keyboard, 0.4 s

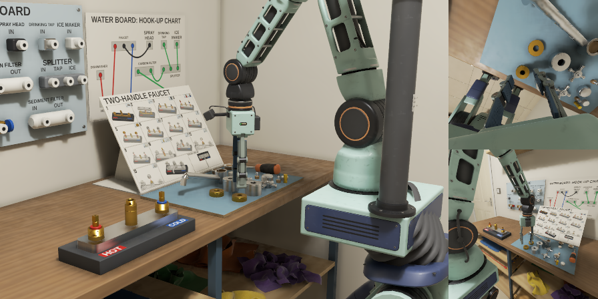R 43 395 1462, 0 100 0, -15 0 99, 52. Base. Camera 467, 0 21 98, 100 -1 0

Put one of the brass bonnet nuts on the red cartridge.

> f32 s1
